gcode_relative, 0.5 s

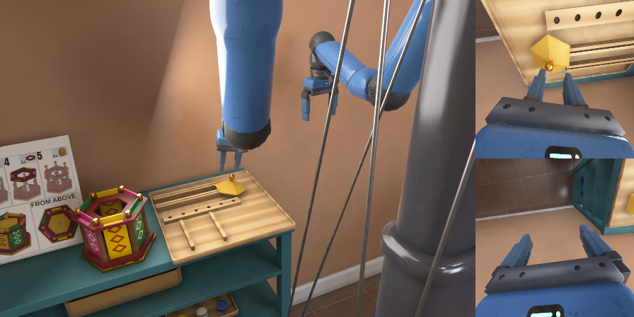R 554 -264 1018, 0 0 -100, 0 100 0, 94. L 576 60 901, 25 8 -97, 31 94 15, 36. Base. Camera -410 458 1450, 82 -36 -44, -42 -91 -5

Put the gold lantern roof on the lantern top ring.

T2 G91 G1 X0.2 Y-1.8 Z-1.9
